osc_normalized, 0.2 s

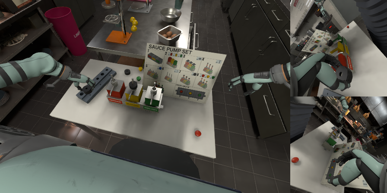R 440 -298 287, 0 0 -100, 26 97 0, 44, tips 12 11 105, 18 67 106, 3 67 106. L 354 401 194, 0 1 -100, -42 91 1, 39, tips 13 -8 104, 20 -60 105, 5 -60 105. Base. Head 14 57. Camera 68 17 703, 52 13 -85, 24 -97 0

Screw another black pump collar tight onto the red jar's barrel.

[0.000, 0.000, 0.000, 0.000, 0.000, 0.000, -0.10, 0.000, 0.000, 0.000, 0.000, 0.000, 0.000, 0.000, 0.000, 0.000, 0.154, -0.187, 0.176, -0.003, 0.003, 0.050, 0.39, -0.007, 0.016, 0.005, 0.006, -0.013, 0.004, 0.000, -0.013, 0.008, 0.000, 0.000, 0.000, 0.000, 0.000]
